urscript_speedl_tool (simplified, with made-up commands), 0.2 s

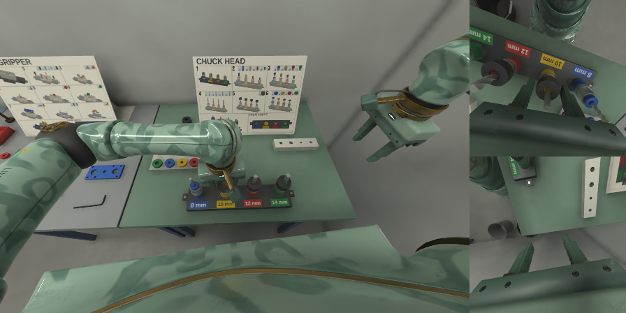R 342 327 243, 0 100 0, -11 0 99, 58. L -31 438 186, 0 100 0, -99 0 -14, 51. Base. Camera 543, 0 84 55, 100 0 0

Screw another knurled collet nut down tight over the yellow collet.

right: speedl(in_tool([0.000, 0.000, 0.000, 0.00, 0.00, 0.00]), a=5)
right: rq_move(121)
left: speedl(in_tool([-0.002, 0.001, -0.003, -0.01, -0.01, -1.96]), a=5)
left: rq_move(136)
set_base([0.000, 0.000, 0.00])
